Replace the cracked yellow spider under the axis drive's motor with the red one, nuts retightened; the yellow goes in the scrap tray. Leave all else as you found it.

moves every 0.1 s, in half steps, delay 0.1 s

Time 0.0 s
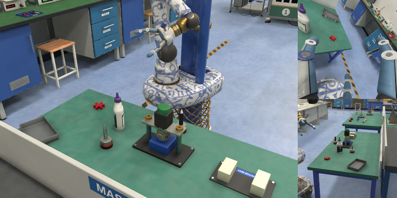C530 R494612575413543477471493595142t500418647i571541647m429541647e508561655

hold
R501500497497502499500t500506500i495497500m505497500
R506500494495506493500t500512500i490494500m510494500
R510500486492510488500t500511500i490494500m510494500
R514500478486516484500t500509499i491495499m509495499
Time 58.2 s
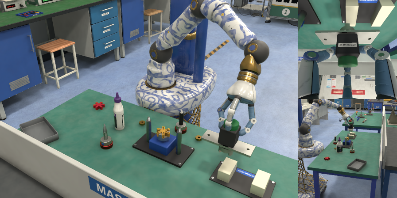C530 R565627427465578449551470419051t500466646i532517646m475515645e553561532

R560532460
R538530476
R519526489i459475473m531480481
R505512496
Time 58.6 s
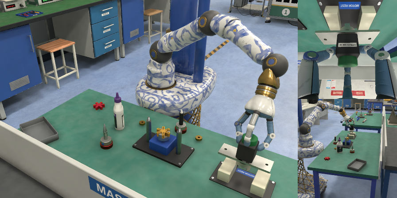C530 R574635421465579449550470419051t500466646i532517646m475515645e558572524

R500500500
hold
hold
hold
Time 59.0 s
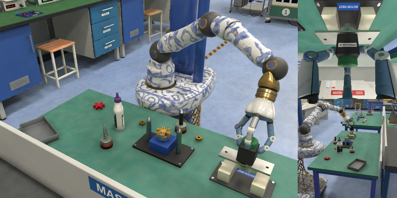C530 R574635421465578448551469419051t500466646i532517646m475515645e558572524

hold
Rt501535483i459474472m530481482
R499492503
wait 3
R503502503503500497500
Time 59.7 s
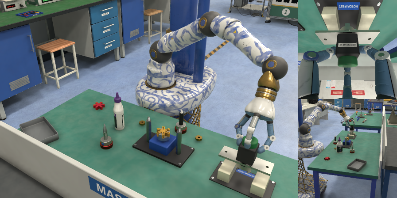C530 R574635421466578448551469419051t500466646i532517646m475515645e558572525

R505512502504502494500t501535483m529481483
R505526502505502496500
R503536503503502497500
R501536504t501535483i458474471
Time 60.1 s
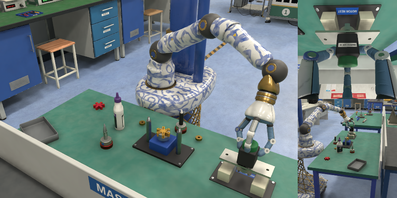C530 R575641421467581451549470418051t500466646i532517646m475515645e558574523

R499528503
R499516503
R501512502t501535482i458473471m528481484
R501504502
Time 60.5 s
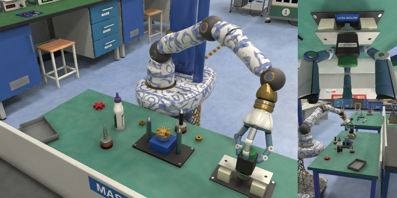C530 R575647421467581451549470418051t500466646i532517646m474515645e559576522

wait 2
R498500501t501519493i476484489m515490494
Rt500499500i500499500m501500500
Ri501500500m499500500
R501502502t500499500i501500500m499501500
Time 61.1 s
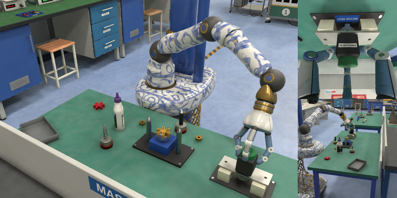C530 R575647421467581451549470418054t500464646i533518646m473515645e559576522

R501502502t500499500i501500500m499501500
Rt500498500i501500500m499501500
Rt500491500i507504500m490506500
Rt500485501i512507500m484509501
Rt500489501i510506500m487508501
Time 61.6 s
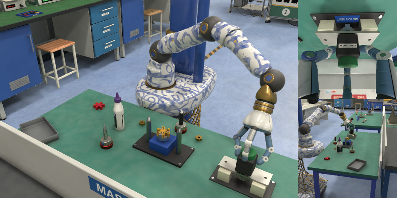C530 R575647421468581451549470418066t500458646i537521647m467519646e559576522

Rt500495500i504503500
hold
hold
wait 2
R505486507t500506500i495497500m505497500
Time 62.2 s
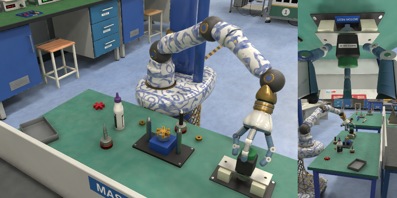C530 R575647421467581451549470418084t500450646i544525647m457525647e559576522

R510470516t500511500i490494500m510494500
R514458523t500512500i490494500m510494500
R512454523t500512500i490494500m510494500
R506462523501502497500t500503500i495497499m505497499
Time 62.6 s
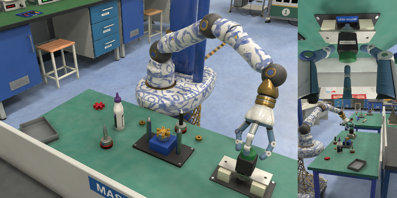C530 R577641425468581451549470418063t500461646i535520647m466520647e559572526

R493474523502506495500t500514496i481489494m519489494
R473482526502512489500t500503500i497498500m503498500
R455484535505518483500t500508499i491495498m509495498
R440484540505524479500t500497502i505503503m494503503
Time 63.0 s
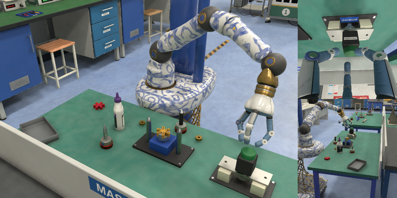C530 R574636430470583454542468415040t500471645i524514645m477513645e555564530

R432488543507528477500
R426492543509530478500m495503502
R425494541511530477500
R425496539511530477500
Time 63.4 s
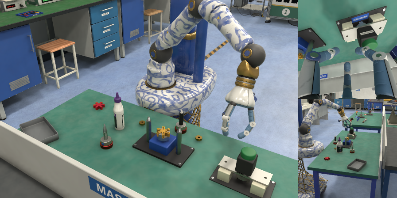C530 R560634439476590463519467407047t500469646i527516647m473516647e544554535

R422496538512530479500t500499500
R423500533512532481500e462478513
R421502534512532481500
R421502534513532483500
